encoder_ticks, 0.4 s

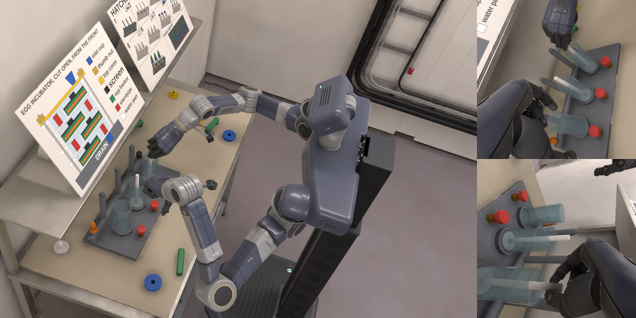R joints 22 73 -66 90 63 -57 -41, 579 42 1040, 63 7 -77, 0 100 9, 0, tips 15 35 124, 16 57 125, 7 44 67, -9 39 60, -20 38 55. L joints 61 77 -43 103 85 -98 -17, 462 268 1114, 15 9 -98, -67 74 -3, 42, tips 15 -7 124, 15 -86 125, 6 -43 74, -9 -40 66, -21 -39 59. Torso joints 556. Base. Camera 185 1097 2344, 6 -66 -75, -94 -28 17
2303,2874,1293,3071,2770,1402,1579,0,15,35,124,16,57,125,7,44,67,-9,39,60,-20,38,55,2742,2920,1559,3220,3020,931,1854,42,15,-7,124,15,-86,125,6,-43,74,-9,-40,66,-21,-39,59,556,0,0,2048

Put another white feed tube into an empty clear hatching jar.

2301,2869,1287,3073,2759,1404,1581,0,17,49,119,18,45,120,7,43,67,-10,40,61,-20,38,55,2742,2920,1559,3220,3020,931,1854,42,15,-8,124,15,-85,125,6,-43,74,-9,-40,66,-21,-39,59,556,0,0,2048
